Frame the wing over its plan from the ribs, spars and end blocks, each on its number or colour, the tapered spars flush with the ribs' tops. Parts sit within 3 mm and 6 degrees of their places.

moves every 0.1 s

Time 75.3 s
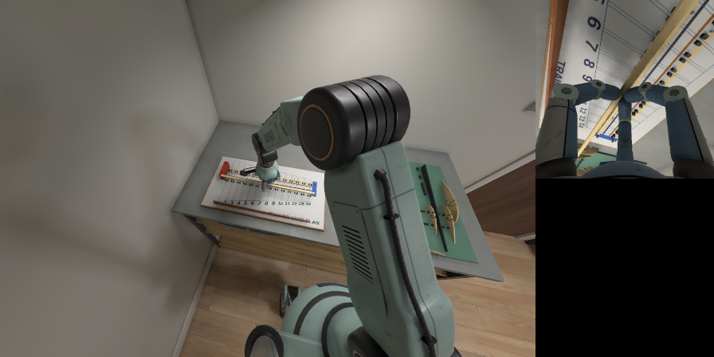C557 R497664356500600500522500598005t500485632i507504632m493504632e523540300

R512502553500499500500
R509505537
R505508522501499500500
R502506510
R500503504
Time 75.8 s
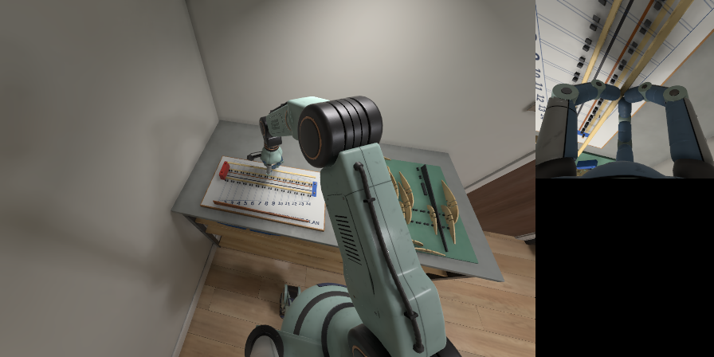C557 R502667374500600500520500598005t500485632i507504632m493504632e525552308

hold
hold
hold
R500505499
R500511499
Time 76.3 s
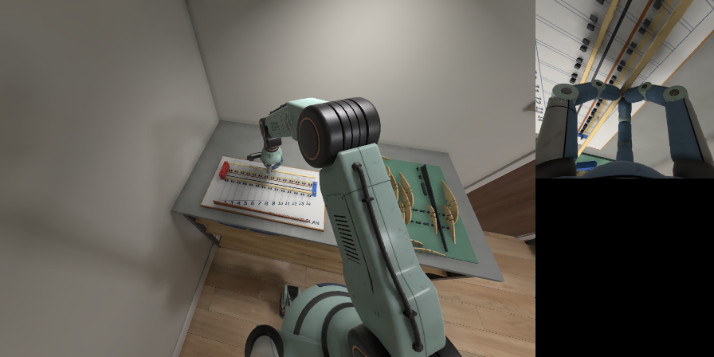C557 R501669374500600500520500598005t500485632i507504632m493504632e524552309

R500515500
R499516501
R498515500
R497513500
R498510500
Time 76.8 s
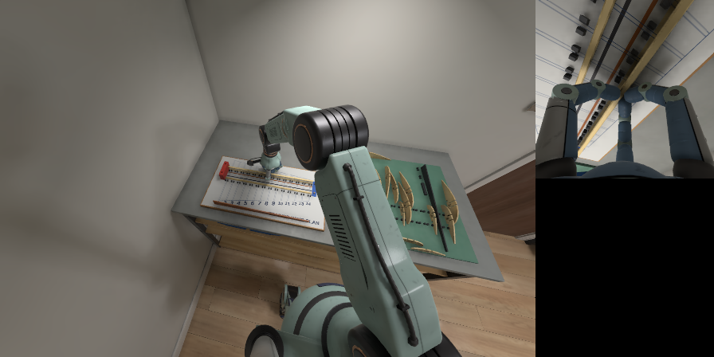C557 R501676374500600500520500598005t500485632i507504632m493504632e523557311

R500507501
R500504501501500501500
R500503500
hold
R500501500
hold
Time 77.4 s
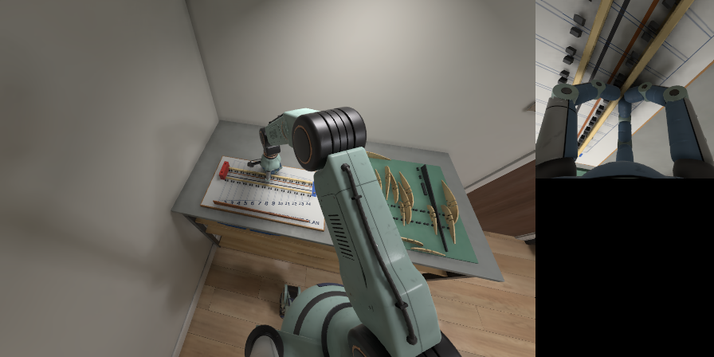C557 R501678375499600501520499598005t500485632i507504632m493504632e523559312

hold
hold
Ri497498497m503498497
Rt500501500i501500499m499501499
Rt500499500i507503500m494503500
Rt500498500i508504500m492504500
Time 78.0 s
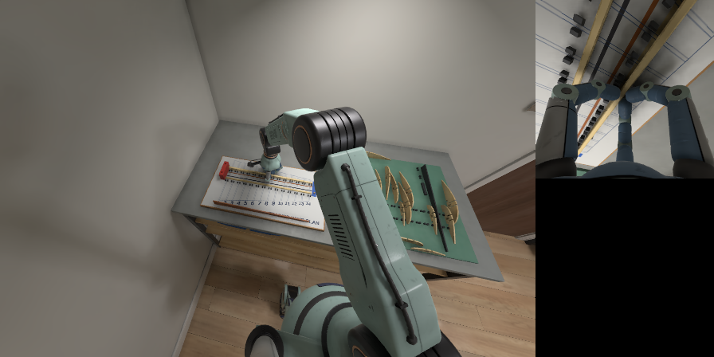C557 R501678375499600501520499598010t500484632i510506632m490506632e523559312

Rt500497501i508504501
Ri504502501
Rt500499500
hold
hold
hold
